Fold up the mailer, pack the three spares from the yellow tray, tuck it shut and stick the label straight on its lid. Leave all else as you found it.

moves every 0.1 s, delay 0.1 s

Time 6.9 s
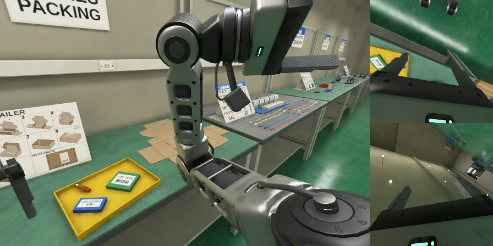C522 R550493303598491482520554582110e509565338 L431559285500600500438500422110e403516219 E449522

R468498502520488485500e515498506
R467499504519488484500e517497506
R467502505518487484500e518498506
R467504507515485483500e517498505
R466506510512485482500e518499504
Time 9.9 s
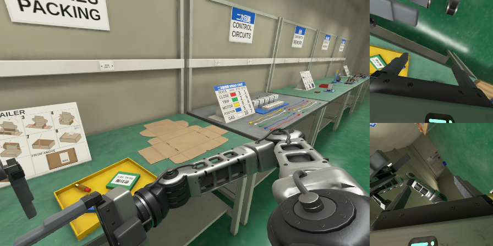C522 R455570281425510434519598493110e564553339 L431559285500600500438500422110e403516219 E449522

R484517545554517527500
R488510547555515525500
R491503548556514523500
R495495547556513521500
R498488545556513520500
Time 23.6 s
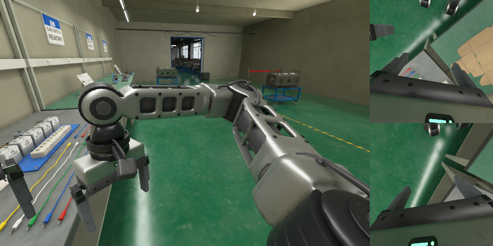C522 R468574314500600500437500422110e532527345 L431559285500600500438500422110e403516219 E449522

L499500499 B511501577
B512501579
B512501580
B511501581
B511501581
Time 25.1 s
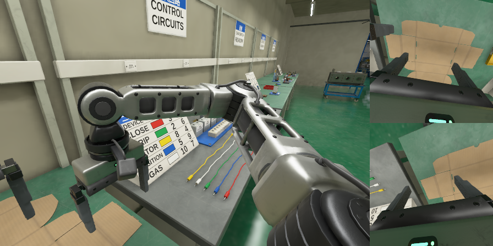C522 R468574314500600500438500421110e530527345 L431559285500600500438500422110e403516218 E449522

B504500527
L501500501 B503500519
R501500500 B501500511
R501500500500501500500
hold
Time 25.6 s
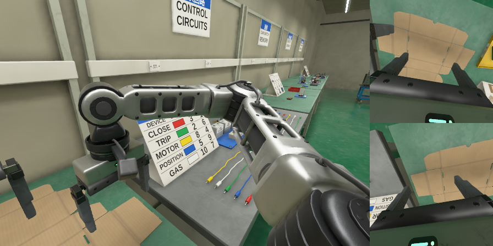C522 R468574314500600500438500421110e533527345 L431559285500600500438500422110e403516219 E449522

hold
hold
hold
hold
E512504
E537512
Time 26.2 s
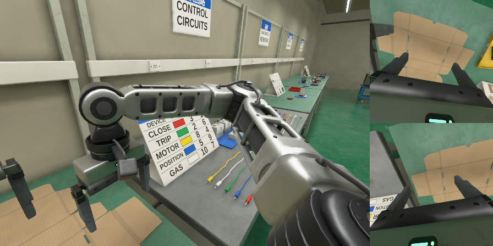C523 R469574314500600500437500423110e534527344 L432559286500600500437500423110e403516220 E449522

E570522
E602532
E626539
E639543
E639544
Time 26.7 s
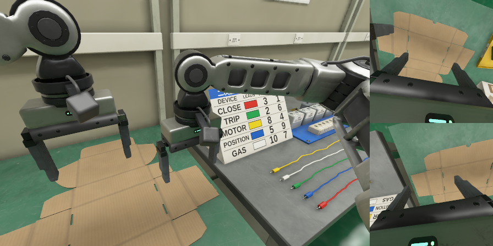C532 R518570319500600500406500466110e589523311 L472555313500600500406500466110e414512272 E480532

E627540
E603532
E570522
hold
hold
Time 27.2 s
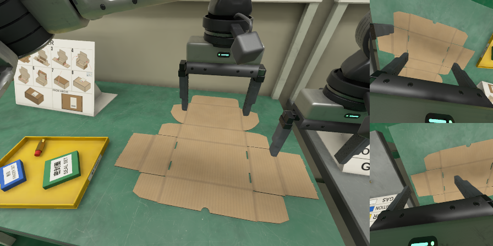C542 R562566299500600500402500518110e620519257 L519551317500600500402500518110e448508311 E511541

hold
hold
hold
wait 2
R507507514500500499460 L490511515500500501460
R515515528500501499460 L479523531500501501460
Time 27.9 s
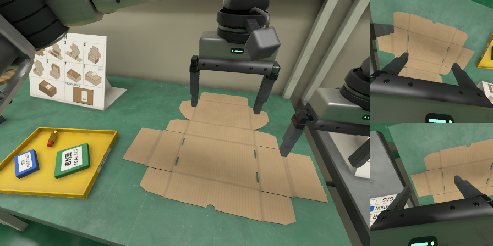C542 R563566298501600500402500519107e620519255 L520552318500600500402500520105e449508312 E512541

R517518533499501499460 L475528538500501501460
R517517532499500498460 L476526537501500502460
R517517532500500498460 L477526535501500502460
R517517533501501498470 L476526536501501501470
R518517533e491504514 L475526537501501502500
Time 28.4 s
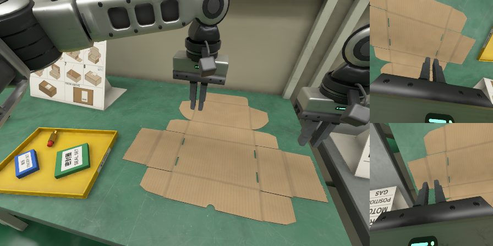C542 R573577318504600499402504521000e617524262 L505568340497600501402497521000e439519314 E511541

R517517532500500498500 L476526536
R517516532500500498500 L477526535500500502500
R517517533500501498500 L476526536e498512501
R518517533 L477526536501501501500e502510502
R517517532500501499500 L477526536501501502500
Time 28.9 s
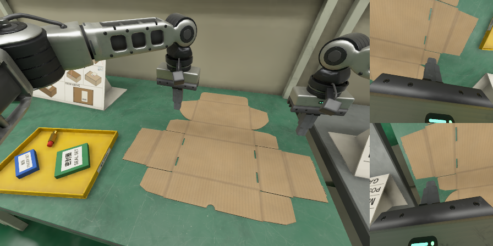C542 R582585334506600498403507522000e611527270 L493581358494600500402494521000e438525315 E511541

R517516532500500498500 L477526536501501502500
R515516530501500498500 L478525533
R509510519 L486515520501500501500
L496504506
hold
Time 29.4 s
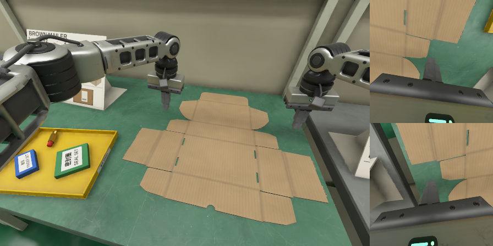C542 R589592348508600498403508522000e601532279 L483593373491600501403491523000e442532316 E512541

L501499500501500500500
R499503500 L499503500
R493518499 L494517498
R488533498 L490533497
R491534498e496512504 L492535498
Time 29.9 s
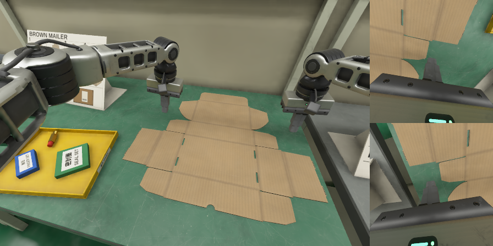C542 R587598348508600498403508522000e601533279 L481598372491600502403491522000e441534316 E511541

R497528499 L497528499
R500521500500501500500 L500520500501500500500
R500516500 L501516500
R500512500 L500512500
R500509500 L500510500
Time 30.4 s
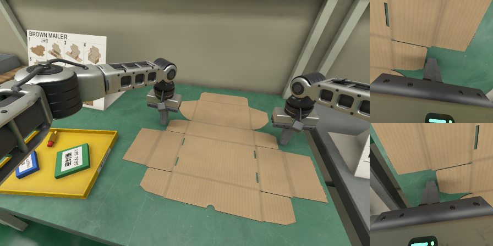C542 R586611347509600498403509523000e599540280 L480611372491600503403491522000e440542315 E512541

R500505500 L500505500
hold
hold
hold
R493501502 L507500498
R487501502 L513500496
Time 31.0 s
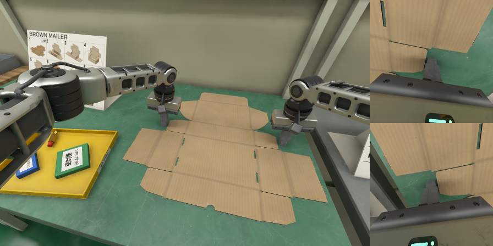C542 R585612348509600498403509523000e599541281 L481612372491600503403491522000e441542315 E512541

R487501500 L509500495e502496500
R488501497 L503500494
R485501493 L499500491
R484501490 L497500488
R486501491 L499500489
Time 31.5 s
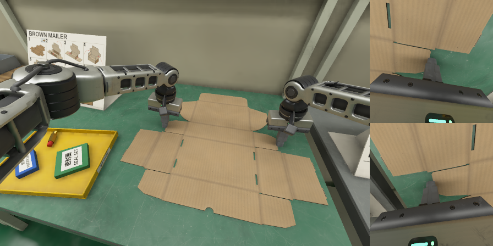C542 R582612345510599498403511524000e600540280 L479612368490599503403489522000e437541315 E511541

R488501494 L501500493
L503500496
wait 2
R493502500 L506501498
R494501501 L507500499
R494494501500499502500 L507493498
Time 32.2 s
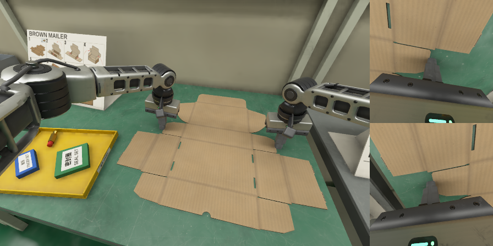C542 R581612344510599498403511523000e600540280 L478612367490599503403489522000e435540315 E511541

R493485501 L508484498
R490478502e500487501 L511478498
R488481502 L512482498
R497503500 L502503500
R507523498 L494522502
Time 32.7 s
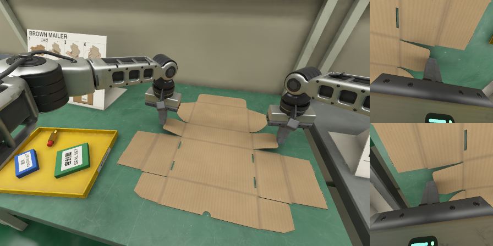C542 R579604344510599498403511523000e601536280 L480604367490599503403489522000e435538315 E511541

R503522499 L497522501e499508499
R495508501 L505509499500500498500
R491493502501500504500 L509492498499500495500
R486481503502500509500 L513481497498500491500
R478472505503499512500 L522473495498501488500
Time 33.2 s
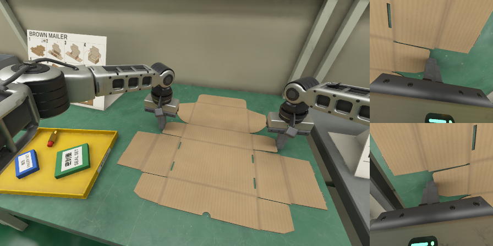C542 R581610343507600498403507523000e602538278 L478609367494600502403493522000e433539314 E511541

R471472507503499513500 L531472492497501487500
R463481509503499514500 L540480490496501485500
R458493510503499515500 L545493489496501484500
R463500510503500514500e495506503 L540502492496500485500e507507501
R464501508504501514500e495506504 L536502491497500486500
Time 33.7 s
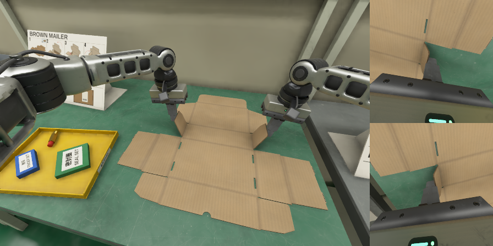C542 R564599347483599503404483522000e601538279 L495599363517598496404518522000e434538315 E511541

R469509507503501510500 L531509492498500490500
R475516506502500506500 L526516494499500494500
R481519505 L518519496
R488519503500500501500 L511519498500500499500
R494518501 L506518499
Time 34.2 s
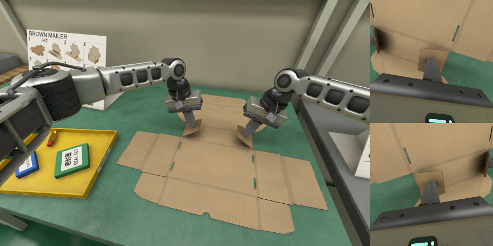C542 R551605350471595507407470522000e597543282 L508605360530595494407530521000e439543315 E511541

R498515500 L502515500
hold
R502500500 L498499500
R508487498499500498500 L492486502500500502500
R517472496499500496500 L484472504501500504500
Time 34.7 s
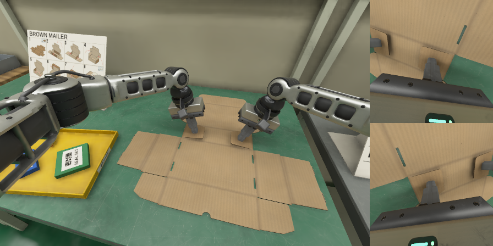C542 R549610351470595507407469522000e595545282 L510610360530595494407531522000e441546315 E512541

R526468494498500492500 L474468506502500508500
R534473492497500488500e510476495 L465473508503500512500e488476500
R537479491497500488500 L463479509503500512500e489479500
R535483492497500489500 L466483508502500511500e490484499
R521491495 L479491505501500507500
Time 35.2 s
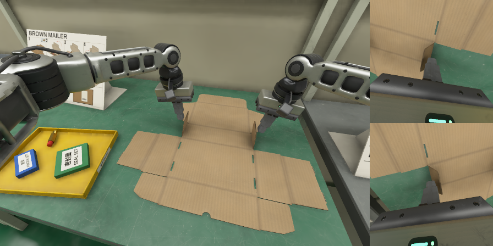C542 R564595347486599504404485523000e601535279 L495595363515599498404515522000e434536315 E511541

hold
R501500500
L500500500
hold
R500501497500500499500 L498501497
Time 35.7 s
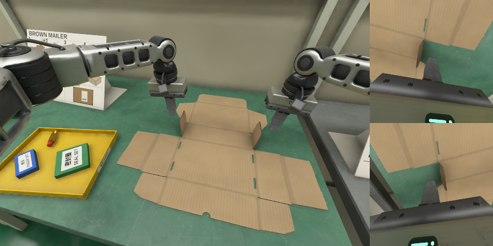C542 R570593346491600502403491523000e602533278 L489593364509600499403509522000e433533315 E511541

R500505479500500498500 L491505482500500501500
R501508461499500497500 L482508465501500503500
R501509452499500496500 L478509458501500504500
R500509452499500496500 L478509458500500504500e466498488
R500510452499500497500 L478510457500500504500e470498487
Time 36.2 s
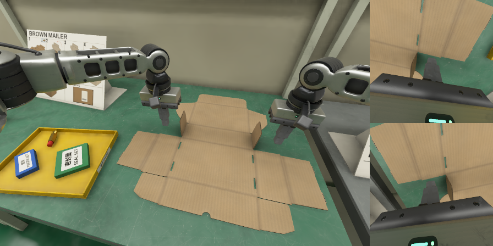C542 R570596329497600501403497523000e613533268 L482596350504600500403504523000e417533310 E511541

R501510452499500497500 L478510457500500504500e470500486
R501510451498500497500 L478510457500500504500e474501486
R501509452498500496500 L478509458500500504500e476501486
R500509452499500496500 L478509458500500504500e477501485
R500511454499500496500 L479512459500500504500e481502485
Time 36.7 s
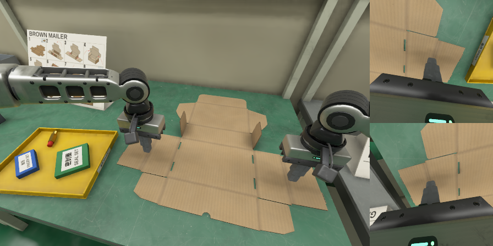C542 R571601305503600500403503523000e621534256 L471601328498600501403497523000e405534303 E511541

R499520461498500496500 L484520466500500504500
R497528471498500497500 L490527474500500503500
R497522485 L496522485500500502500
R498511495 L500512494
R494505501 L506505498
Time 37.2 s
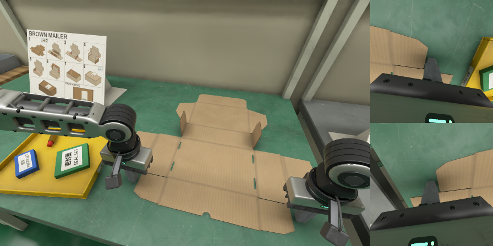C542 R570612287509600498403509523000e624538250 L464612311492600502403491522000e400538299 E511541

R489503503e493499514 L511503498
R488503503 L511503498
R492501502500500501500 L508501499
R492494502 L508494499
R492485502 L508485499
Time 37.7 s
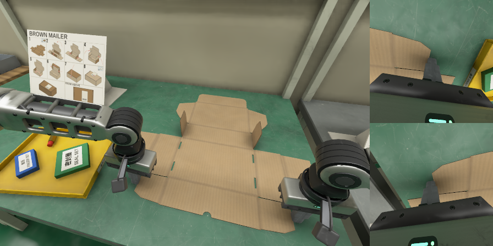C542 R568612287511599497403511523000e622537254 L466612311490599502403489522000e402538301 E512541

R490479503 L510479498
R489482503 L511482497
R499503501 L501502500
R508522499 L492522502
R503521500 L496521501
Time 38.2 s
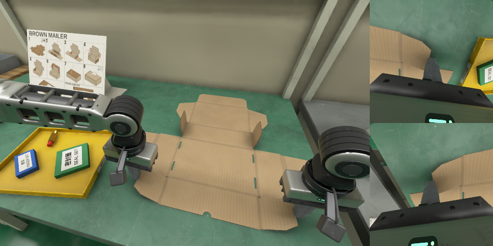C542 R568608287510599498403510523000e623537253 L466608311490600503403490523000e401537300 E511541

R495508501 L505508499e503500503
R491493503501500504500 L509493499499500496500
R487481504502499509500 L513481498498501491500
R479473505503499512500 L522473495497501487500
R472472507504500513500 L529472493497500487500
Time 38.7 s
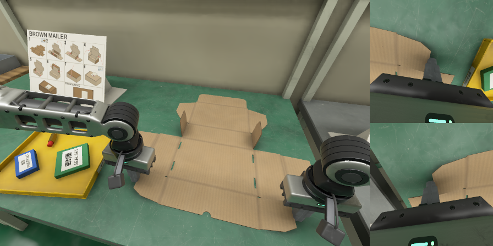C542 R566607288504600499403504523000e624536251 L467606311497600501403497523000e399535299 E511541

R464480509504500515500 L536480491497500485500
R459491510504500516500e495501510 L540492490496500484500
R462499510503500515500e494504511 L538499492496500486500
R464502508503500514500e495506510 L536502492497500486500
R469509508503500510500 L531509493498500489500
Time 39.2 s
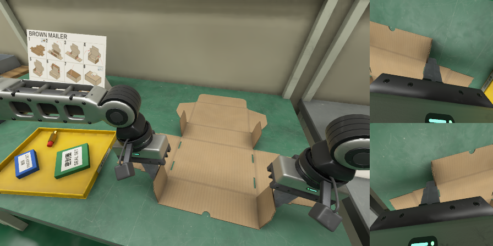C542 R548599292478598505405478522000e622536255 L486599306522597494405522522000e403537302 E512541

R475515507502500506500 L525515494499500494500
R482519504 L518519496500500497500
R488520503 L512520497
R494518501 L506518499e506507503
R498514500 L502514499e504503502
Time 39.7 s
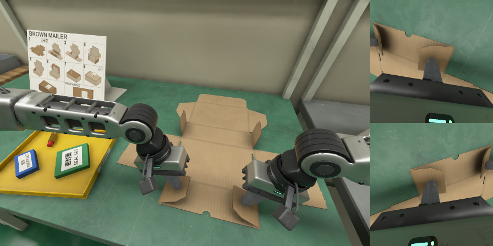C542 R537608294471595507407470522000e617542262 L497608304530595493407531522000e409543305 E511541

L500507500
R502500500 L498500500
R508487498499500498500 L492487502500500502500
R516472496499500496500 L484473504501500505500
R526468494498500492500 L474468506502500508500
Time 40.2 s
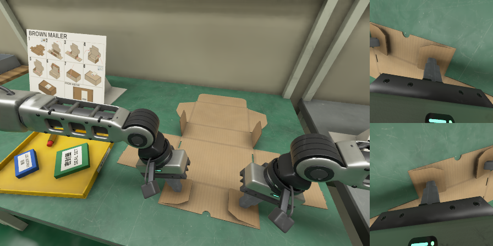C542 R539606294473596506407472522000e619539259 L494606304528596494407529522000e407539304 E511541

R535474492497500488500e510477487 L466473508502500512500
R537479491497500488500 L463479509502500513500
R535483491497500489500 L465483508502500511500
R521490495498500493500 L479491504502500506500
R507497499 L493497502501500503500
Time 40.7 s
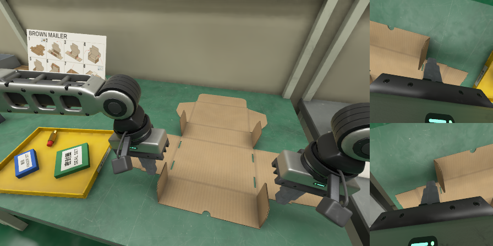C542 R556593290491600502403491523000e623531252 L477593308510599498403510522000e400532300 E511541

L499500501
hold
hold
R499502496 L502496510500508500540
R498503492500500499500 L505491520501516500540
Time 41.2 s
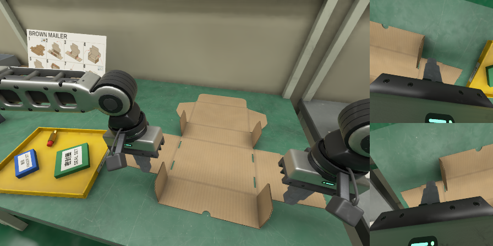C542 R557593290492600502403492523000e623531252 L476593308508600498403508523000e401532300 E511541

R497504491 L508490521501519500540e512493508
R497504491 L511492519501519501540e514493510
R498504490500499499500 L516495515501518501538e518496512
R498503491 L520497512501518501500e521499513
R497503491499500499500 L523498509501519501500e523497513
